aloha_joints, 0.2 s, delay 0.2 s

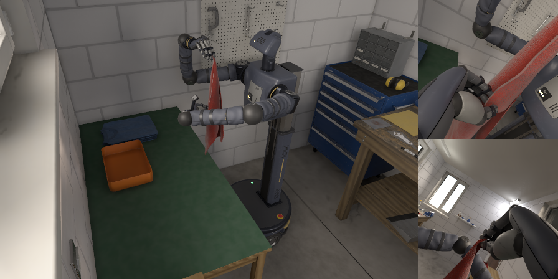R joints 80 22 -25 98 123 -65 -14, 391 2 820, -19 80 -57, -8 57 82, 0, tips 15 42 124, 22 52 126, 4 44 124, -13 47 122, -27 49 109. L joints 105 27 -116 74 1 89 152, 427 47 552, -92 -9 -37, -10 100 0, 11, tips 15 -33 125, 21 -60 126, 4 -59 126, -12 -60 122, -28 -63 109. Torso joints 744. Base. Camera 1007 1296 1333, -35 -74 -58, -91 42 1
[1.829, 0.470, -2.018, 1.296, 0.013, 1.551, 2.657, 0.11, 0.015, -0.033, 0.125, 0.021, -0.060, 0.126, 0.004, -0.059, 0.126, -0.012, -0.060, 0.122, -0.028, -0.063, 0.109, 1.390, 0.376, -0.428, 1.719, 2.148, -1.131, -0.243, 0.00, 0.015, 0.042, 0.124, 0.022, 0.052, 0.126, 0.004, 0.044, 0.124, -0.013, 0.047, 0.122, -0.027, 0.049, 0.109, 0.744, 0.000, 0.000, 0.000]

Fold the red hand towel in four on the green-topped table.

[1.828, 0.467, -2.017, 1.296, 0.013, 1.548, 2.658, 0.00, 0.015, -0.041, 0.125, 0.021, -0.051, 0.126, 0.004, -0.049, 0.126, -0.012, -0.052, 0.122, -0.028, -0.055, 0.109, 1.390, 0.376, -0.428, 1.718, 2.148, -1.131, -0.244, 0.00, 0.019, 0.073, 0.108, 0.019, 0.031, 0.117, 0.005, 0.038, 0.120, -0.013, 0.048, 0.122, -0.027, 0.049, 0.109, 0.744, 0.000, 0.000, 0.000]
